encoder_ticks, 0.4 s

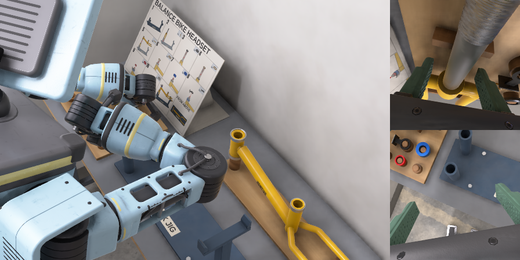R joints 101 13 -85 125 -129 98 -94, 391 35 243, 44 17 -88, 36 -93 0, 110. L joints 88 12 -85 46 -140 86 -62, 639 253 40, 15 53 -83, -97 25 -1, 60. Torso joints 426. Base. Camera -160 -758 1276, 51 46 -73, 68 -73 2
3197,2192,1075,3470,584,3158,978,110,3055,2181,1082,2572,457,3026,1341,60,426,0,0,2048

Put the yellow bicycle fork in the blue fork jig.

3197,2192,1075,3470,584,3158,978,110,3052,2182,1081,2572,456,3023,1342,20,426,0,0,2048
